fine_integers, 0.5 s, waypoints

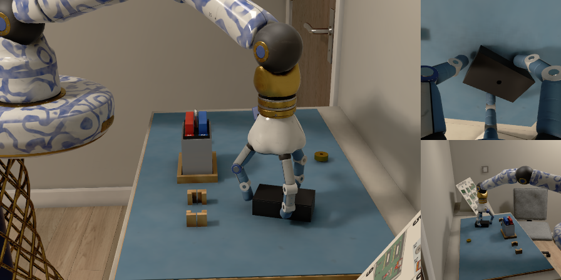R 649 -200 38, 1 2 -100, 100 -1 1, 76, tips 0 -46 147, 40 23 147, -40 23 147. Camera 777 -1006 471, -26 89 -38, 96 28 -2
64882,-20008,3792,-22241,-22089,-255,7646,0,-4581,14688,4027,2309,14674,-4036,2301,14658

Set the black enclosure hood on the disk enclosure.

64879,-20006,3791,-22241,-22087,-254,4882,0,-3540,14692,3216,1847,14678,-3336,1974,14660
